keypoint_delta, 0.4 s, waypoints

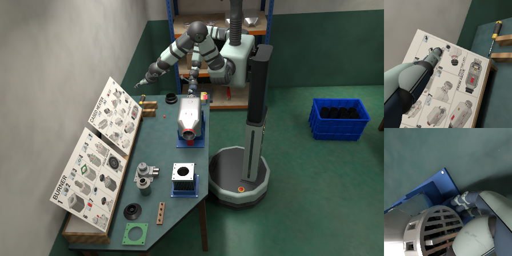R -93 1155 1521, -1 -3 -100, -17 99 -3, 81, tips 13 -17 99, 18 97 100, 3 97 101, -10 98 98. L -304 908 1290, 1 100 -1, 82 -1 -58, 22, tips 47 -87 62, 22 -119 84, 4 -126 89, -15 -121 82. Base. Camera 2060, -5 68 73, 100 7 0

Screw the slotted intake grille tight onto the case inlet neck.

R501491499568552496435466504t500500500i500500500m500500501r499500500 L500500500504500498496500503t500501500i500498497m500497496r500499500 B500500500
